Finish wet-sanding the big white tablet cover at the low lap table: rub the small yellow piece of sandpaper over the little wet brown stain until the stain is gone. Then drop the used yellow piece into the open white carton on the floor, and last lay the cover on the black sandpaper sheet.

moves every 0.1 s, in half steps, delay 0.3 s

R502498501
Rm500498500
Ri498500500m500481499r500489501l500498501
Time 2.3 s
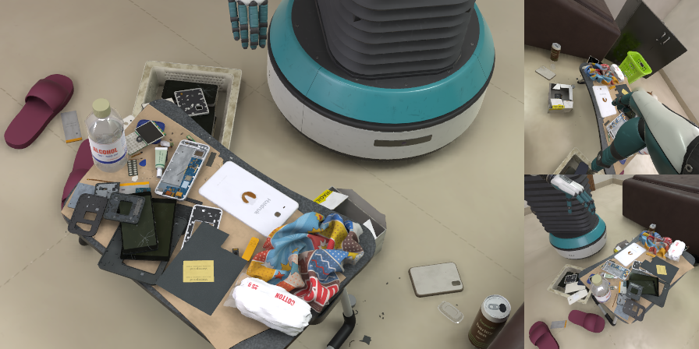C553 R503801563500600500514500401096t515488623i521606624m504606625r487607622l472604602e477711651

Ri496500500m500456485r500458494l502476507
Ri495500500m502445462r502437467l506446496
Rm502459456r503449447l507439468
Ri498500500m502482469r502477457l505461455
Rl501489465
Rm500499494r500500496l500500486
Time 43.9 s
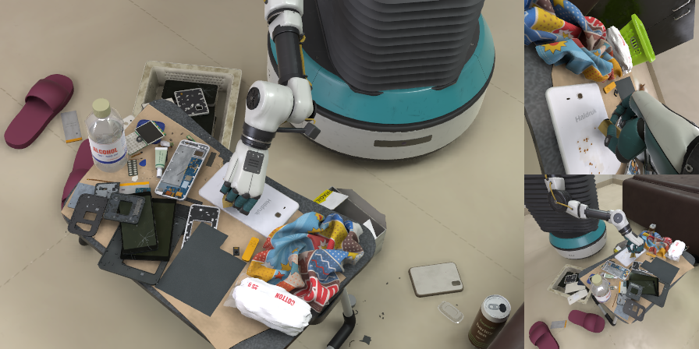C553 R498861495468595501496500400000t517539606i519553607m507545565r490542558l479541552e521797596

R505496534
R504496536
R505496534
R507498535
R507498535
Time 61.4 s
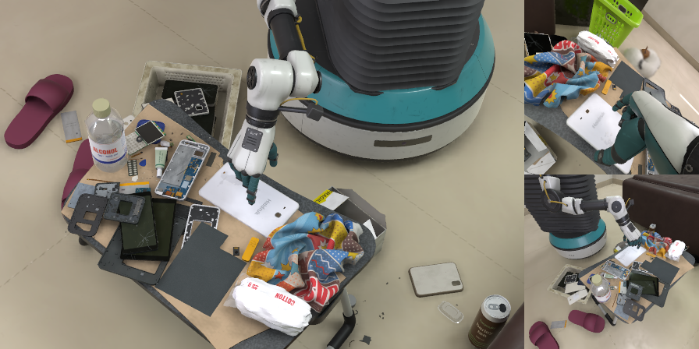C553 R503850500511599512450516415055t515499624i515594625m507544574r490540566l479540559e512794597

R501496503
hold
Ri501501500
Rt500497500i503504500m499501511
Rt500493500i506508500m498512533
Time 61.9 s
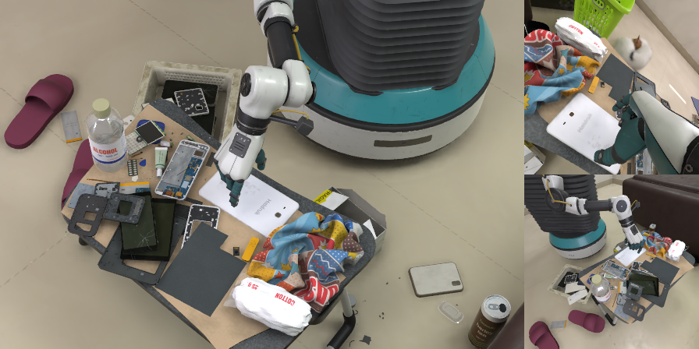C553 R500849500509598515446518418055t515499624i515594625m507544574r490540566l479540559e511794594

Rt500490499i507510499m499541547
Rt500492499i506507499m501554538
Rm502549516
Rm501528502
hold
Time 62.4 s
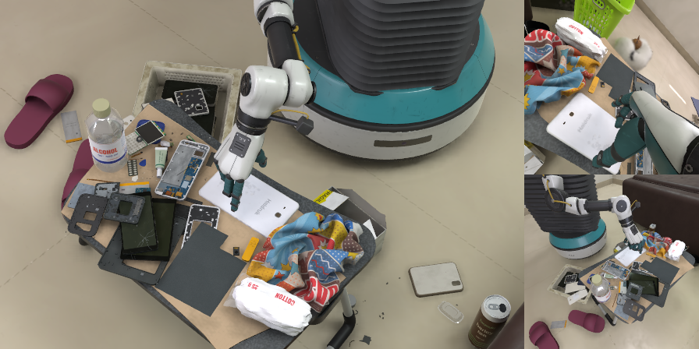C553 R500849500509598515446517417088t515489623i522605624m505579623r490540566l479540559e511794594

hold
R501514498500502500500
R502530496
R501532498
R500522500
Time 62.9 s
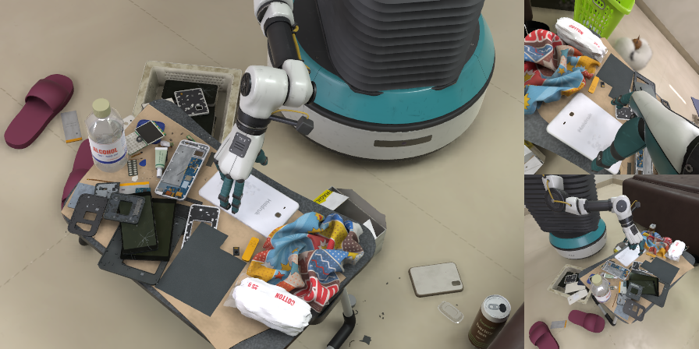C553 R500851499509598515446518418096t515488623i524606624m506607625r490540566l479540559e512794594

R501518503
R503516506
R508508515
R512500524
R510496528
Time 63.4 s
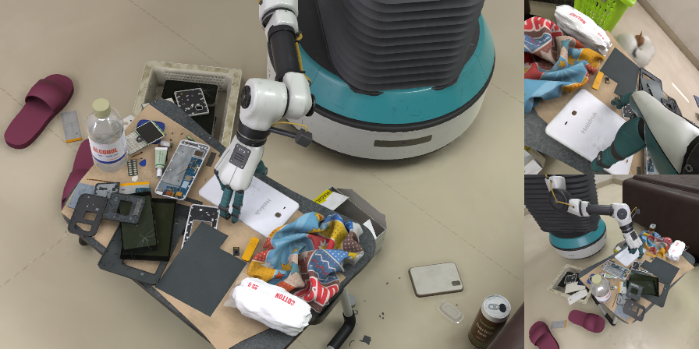C553 R500858499510598515446518418096t515488623i524606624m506607625r490540566l479540559e515795593

R502496530
R491498529
R487498529
R494496529
R501494528
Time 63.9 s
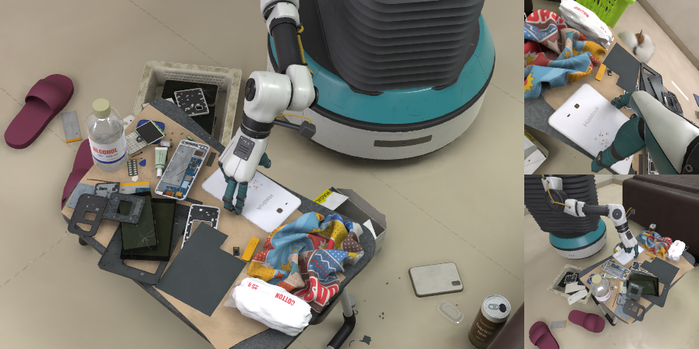C553 R501859507509598515446517418096t515488623i524606624m506607625r490540566l479540559e514795600

R505488525
R506476519
R504460509
R500450500
R498462499
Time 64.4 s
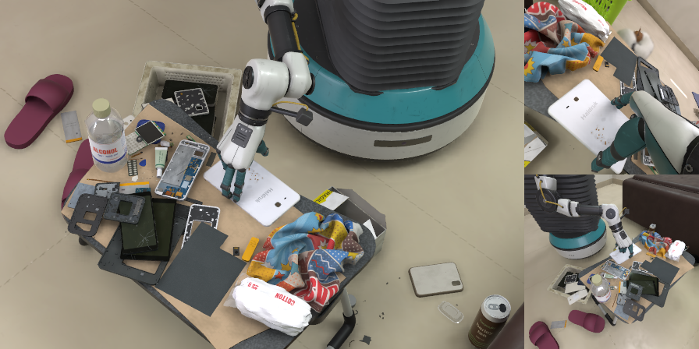C553 R501857513509598515446517418096t515488623i524606624m506607625r490540566l479540559e511793607

R500484500
hold
hold
hold
hold
